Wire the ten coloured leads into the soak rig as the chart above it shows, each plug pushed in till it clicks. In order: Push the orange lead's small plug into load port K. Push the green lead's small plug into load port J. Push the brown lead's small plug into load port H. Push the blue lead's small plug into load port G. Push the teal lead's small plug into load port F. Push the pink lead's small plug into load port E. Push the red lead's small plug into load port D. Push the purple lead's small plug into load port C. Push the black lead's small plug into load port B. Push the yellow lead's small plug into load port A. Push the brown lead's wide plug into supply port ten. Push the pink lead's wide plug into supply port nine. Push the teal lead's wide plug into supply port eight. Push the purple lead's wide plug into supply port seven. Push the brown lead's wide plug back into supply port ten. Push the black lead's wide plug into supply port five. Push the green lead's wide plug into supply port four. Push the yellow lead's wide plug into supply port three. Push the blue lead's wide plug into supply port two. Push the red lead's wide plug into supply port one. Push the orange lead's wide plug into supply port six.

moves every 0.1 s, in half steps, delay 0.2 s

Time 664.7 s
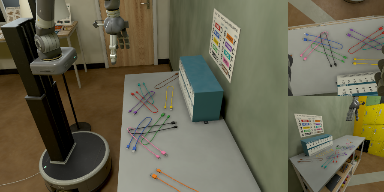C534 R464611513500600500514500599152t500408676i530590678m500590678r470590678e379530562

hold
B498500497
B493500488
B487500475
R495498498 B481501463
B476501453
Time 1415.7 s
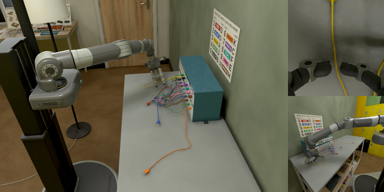C534 R519719634525597501510498400012t500481658i530622660m500517660r470625657e464621547

R500512500502500498500
R500508500
hold
R500504498
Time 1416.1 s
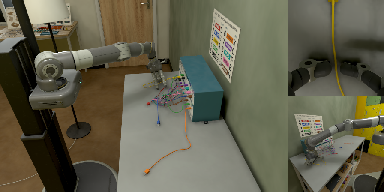C534 R520723635526597501510498401012t500481658i530622659m500517660r470625657e463625549

Rt500502500i500502498m500498500
Rt500505500m500495500
hold
Rm500495500
Rt500503500m500495500
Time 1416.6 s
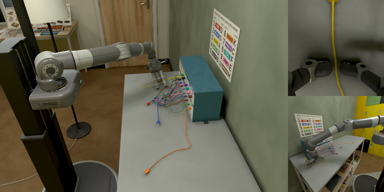C534 R520723635526597501510498401009t500483657i530622660m500515660r470625656e463626549

Rt500503500m500495500
Rt500503500
Rt500504500
Rm500495500
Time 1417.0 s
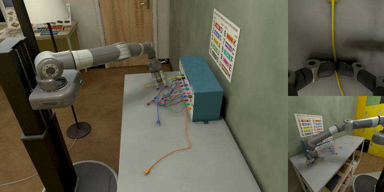C534 R520723635526597501510498401000t500487657i530621660m500509660r470625656e463626549

Rt500504500
Rt500504500m500495500
Rt500504497i500502498m500492495r500497502
Rt500510493i500499501m500483488r500494505
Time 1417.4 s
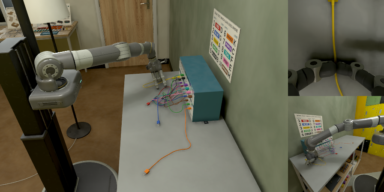C534 R520723635526597501510498401000t500489658i530621660m500507661r470625657e463625549

Rt500515489i500495504m500475481r500493506
Ri500493506m500475482r500493506
Ri500492506r500493506
Ri500492506r500493506
Ri500493505r500492506
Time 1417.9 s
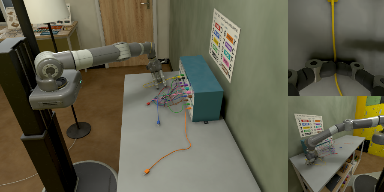C534 R520723634526597501510498401000t500489658i530617664m500507661r470624658e463625549

hold
Rt500516489i500498501
R498502502r500492506
R490492502i500499500
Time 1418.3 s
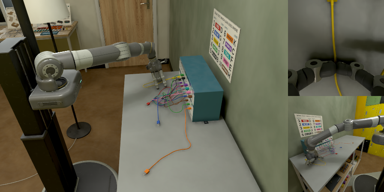C534 R520723634526597500510497401000t500489658i530608670m500507661r470622659e463625549

R478482503i500497502
R458484503i500495503r500492506
R441488502i500495503m500476482r500492505
R431488503t500512492i500497501m500480487r500492505e511472483
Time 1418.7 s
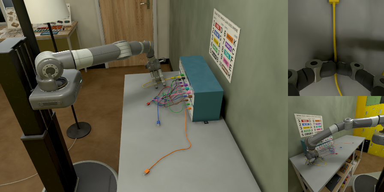C534 R517720635526597501510498401000t500489659i530606671m500507661r470615664e464623548

R433490500t500513491i500498501m500479485r500492505e507478486
R441500500t500515490i500498501m500477483r500492505
R455512501i500496502m500476482r500492504
R474522502t500512492m500480487r500491504
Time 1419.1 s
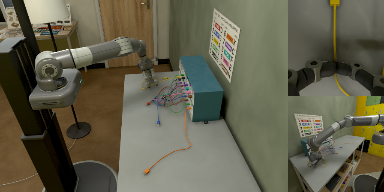C534 R502718635526596502510499401000t500489659i530601674m500507661r470606670e466616544

R486526501t500510493i500498501m500483489r500494503
R490524500t500504496i500508495m500492493r500500501
Rt500493499i500516490m500506497r500510495
Rt500488500i500523484m500513499r500514491
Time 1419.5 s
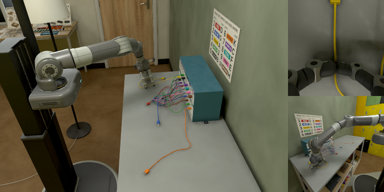C534 R498721635526596499512496401000t500489659i530598675m500507661r470605670e465616546

Rt500487500i500516489m500515500r500512492
Rt500492500i500512491m500510501r500510492
Rr500508493
Rr500504496
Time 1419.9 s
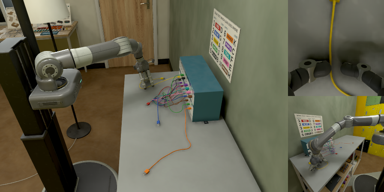C534 R497723635526597499511496401017t500478658i530621660m500519660r470621661e465617546

hold
R501496496r500503497
R502490491r500505495
R502480489r500506494
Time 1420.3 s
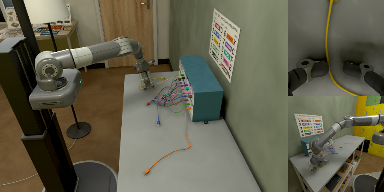C534 R497723635526597501510498401022t500476657i530623658m500521660r470624657e465617545

R500474492r500502498
R499484496r500499500
R500496500r500499501
hold
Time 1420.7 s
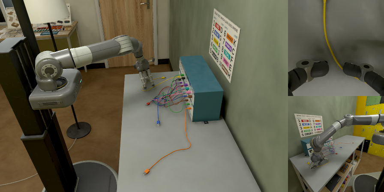C534 R497719633526597502510499401022t500476657i530623658m500521660r470626655e467614542

hold
Rr500501499
hold
hold
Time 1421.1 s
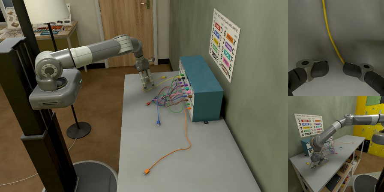C534 R497719633526597501510499401022t500476657i530623658m500521660r470625657e467613542

hold
Rr500502498
hold
hold
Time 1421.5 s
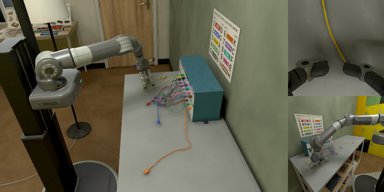C534 R497719633526597501510499401022t500476657i530623658m500521660r470623659e467613542

R500482500r500502498
R500464500t500504499i500499500m500494498r500500499
R500448500t500503500i500501499m500497500r500502498
R498438498t500504499i500501499m500495498r500502498e502466489
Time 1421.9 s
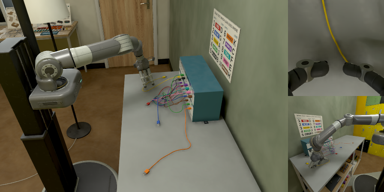C534 R498716634526597501510499401021t500476657i530623658m500521660r470622659e467612542

R500422500t500509496i500499500m500488494r500500499e501462487
R502414500t500499500i500504497m500499500r500504496
R500412500t500504498i500502498m500493498r500502498
R498416500t500498502i500505496m500505504r500503497
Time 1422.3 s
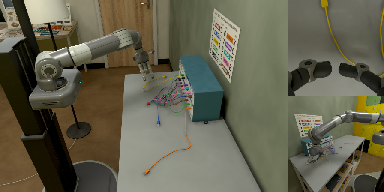C534 R498701634526596502510499401006t500483656i530619662m500512656r470618663e467604539

R500426500t500499502i500505496r500503497
R502438498
R502448500e495480497
R500460500
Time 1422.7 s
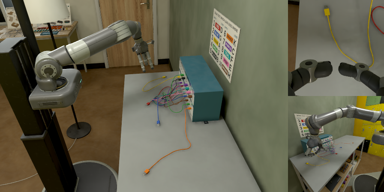C534 R497683633526597502510499401010t500482657i530622659m500515659r470616664e466593537

R500478500
hold
hold
hold
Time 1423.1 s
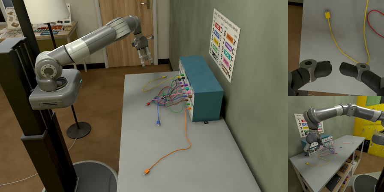C534 R497676633526597502510499401011t500481658i530624657m500516660r470616665e465589537

hold
hold
B496500501
B486500504
B472500508
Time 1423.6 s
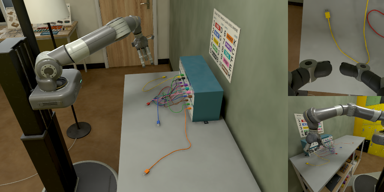C534 R497676634526597501510499401011t500481658i530624657m500516660r470616665e465589537

B459500513
B450499517
B444499519
B442499517
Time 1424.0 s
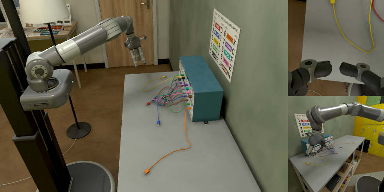C534 R480676636526597502513499401011t500481658i530624657m500516660r470616665e453590538

B445499515
B452499514
B463499510
B476500506
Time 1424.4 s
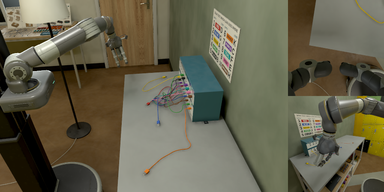C534 R447676640526597503518499402011t500481658i530624657m500516660r470616665e425589541

B489500502
B498500505
B500500513
B498500523
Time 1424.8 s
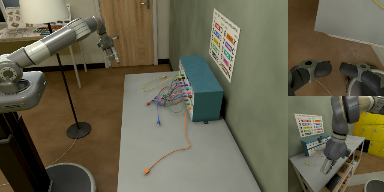C534 R436676642526596504520499402011t500481658i530625657m500516660r470616665e413589542

R494498501 B496500533
B496500543
R498500502 B496500551
B495499558
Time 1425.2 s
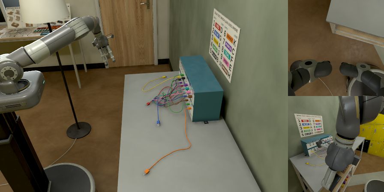C534 R422676651525597506528499404011t500481658i530625657m500516660r470616665e409590548

B493499564
R496498500 B493499569
B493499573
B492499576
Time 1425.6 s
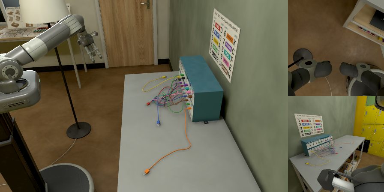C534 R388676667523597510545499411011t500481658i530625657m500516660r470616665e395590563

B492499578
R497498497500498500500 B492499578
B493499577
B493499575
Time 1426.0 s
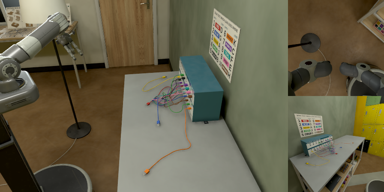C534 R341676678520597516565499424011t500481658i530625657m500516660r470616665e373590579

R502500501 B493499572
B493499567
B494499560
B495499553
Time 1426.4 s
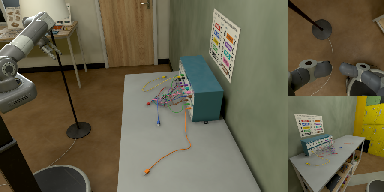C534 R296676678516597520581498442011t500481658i530625657m500516660r470616665e349590588

R503500500 B496499546
R503500500 B496499538
B497500529
R503498500 B498500518
